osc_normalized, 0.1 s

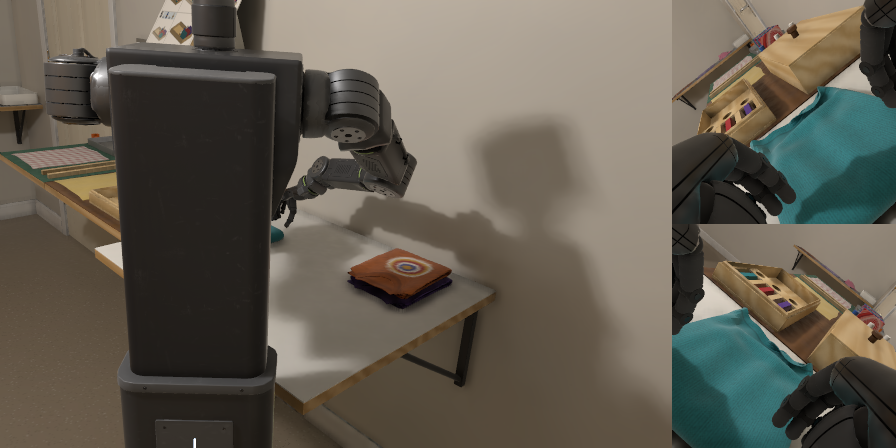R 610 -92 846, 0 20 -98, 62 77 16, 34, tips 13 16 104, 17 63 105, 3 63 105, -10 63 103, -23 64 92. L 520 -5 845, 20 1 -98, -77 -62 -16, 35, tips 12 -16 104, 17 -63 106, 3 -63 105, -11 -63 102, -23 -65 92. Base. Camera -827 -135 1385, 93 -7 -35, -5 -100 7

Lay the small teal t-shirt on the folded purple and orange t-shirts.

[0.000, 0.000, -0.039, 0.006, -0.006, 0.000, 0.15, 0.000, 0.000, 0.000, 0.000, 0.000, 0.000, 0.000, 0.000, 0.000, 0.000, 0.000, 0.000, 0.000, 0.000, 0.000, 0.001, -0.001, -0.037, 0.011, -0.008, 0.000, 0.13, 0.000, 0.000, 0.000, 0.000, 0.000, 0.000, 0.000, 0.000, 0.000, 0.000, 0.000, 0.000, 0.000, 0.000, 0.000, 0.000, 0.000, 0.000]
